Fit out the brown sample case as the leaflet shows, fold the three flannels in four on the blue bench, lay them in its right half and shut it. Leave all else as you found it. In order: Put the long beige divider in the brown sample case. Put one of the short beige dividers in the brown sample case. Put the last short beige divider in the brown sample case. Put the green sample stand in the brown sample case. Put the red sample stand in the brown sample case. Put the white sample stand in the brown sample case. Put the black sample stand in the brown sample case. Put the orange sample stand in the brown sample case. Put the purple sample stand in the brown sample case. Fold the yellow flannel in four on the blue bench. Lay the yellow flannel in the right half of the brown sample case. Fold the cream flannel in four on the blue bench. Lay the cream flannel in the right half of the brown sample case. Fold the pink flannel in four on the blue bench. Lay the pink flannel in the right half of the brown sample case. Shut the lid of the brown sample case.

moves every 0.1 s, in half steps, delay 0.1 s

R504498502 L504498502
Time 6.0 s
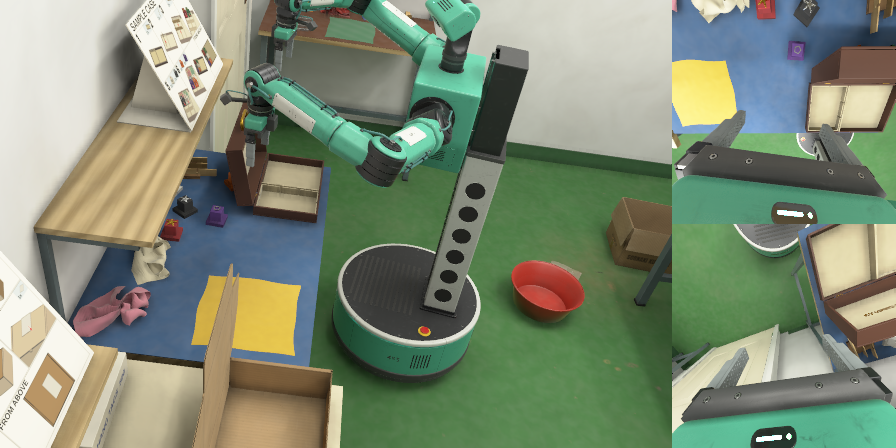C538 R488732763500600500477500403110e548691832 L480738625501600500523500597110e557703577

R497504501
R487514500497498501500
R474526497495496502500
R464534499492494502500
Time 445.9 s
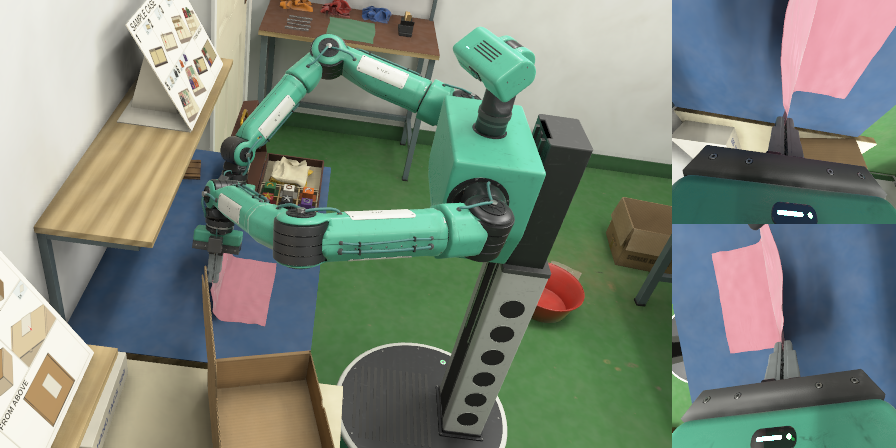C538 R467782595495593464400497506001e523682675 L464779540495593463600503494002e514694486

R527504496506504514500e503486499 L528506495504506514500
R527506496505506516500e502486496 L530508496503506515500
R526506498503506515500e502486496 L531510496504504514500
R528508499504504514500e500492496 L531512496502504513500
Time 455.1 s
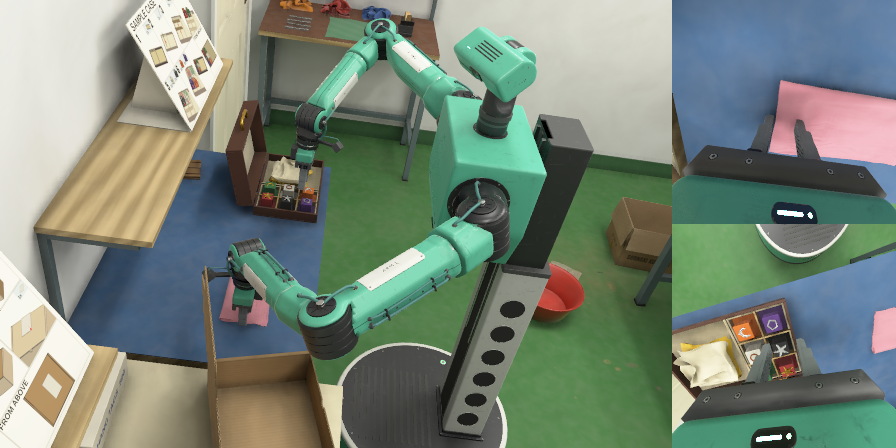C538 R514777652500600495486495401036e563686726 L484808539500600503505497600032e530725461

L503514499
R501500498
L503512499
L503508499
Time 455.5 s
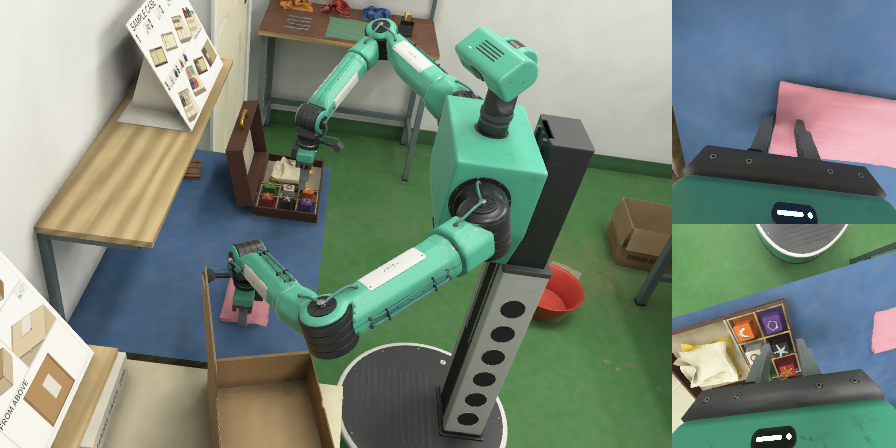C538 R514777652500600495486495401036e562686726 L484808539499600503505497600032e529725461

hold
L503506499
L503504499
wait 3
L502504501502500501496
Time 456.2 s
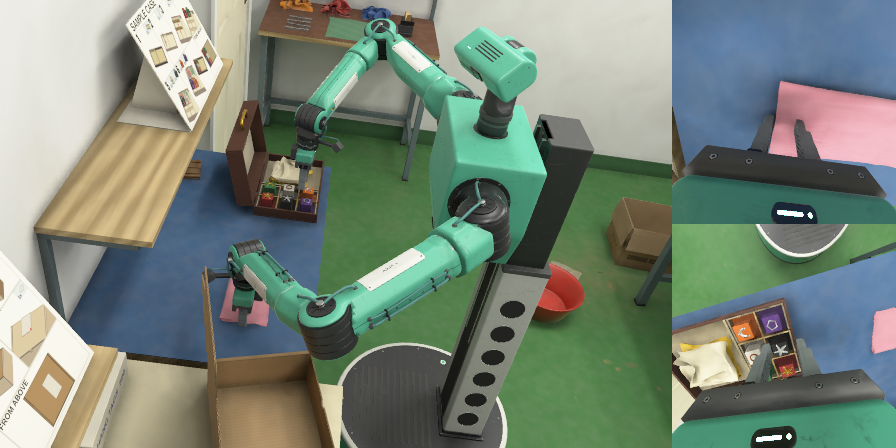C538 R514777652500600495486495401036e562686726 L484808539499600503505497600032e530725461

L503504504
L503504506
L502504508501500498496
L502504508
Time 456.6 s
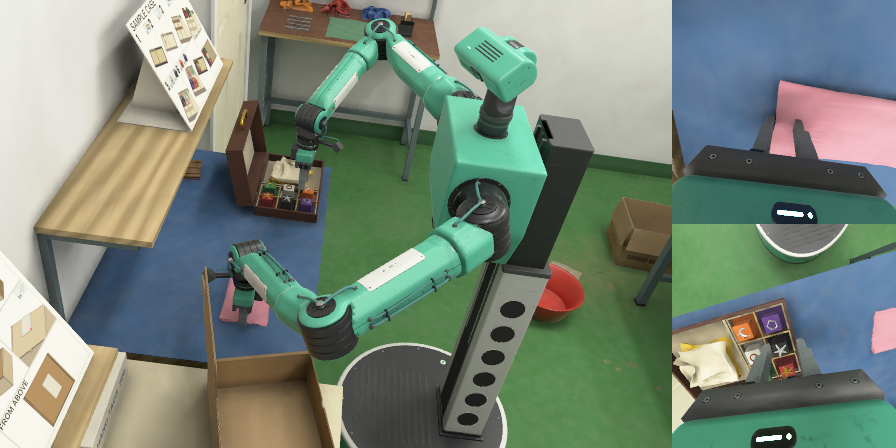C538 R514777652500600495486495401036e562686726 L484808539500600503505497600024e529725462

L503504506500500500496
L503504506
L504504505500500500496
L504504505
